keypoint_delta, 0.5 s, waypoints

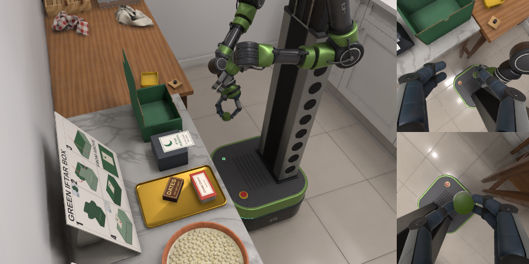R 137 1104 1192, -9 96 -26, -94 1 34, 30, tips 0 -23 145, 12 24 146, -12 23 146. L 87 839 1091, -43 88 19, 34 -4 94, 61, tips 0 40 145, 12 -39 147, -12 -38 147. Base. Camera 1837, 0 72 70, 100 0 0

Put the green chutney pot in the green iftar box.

R415395454579456464624492467t500513495i500486495m500489497 L399499459454400572444448586t500501500i500499500m500500500 B500500500
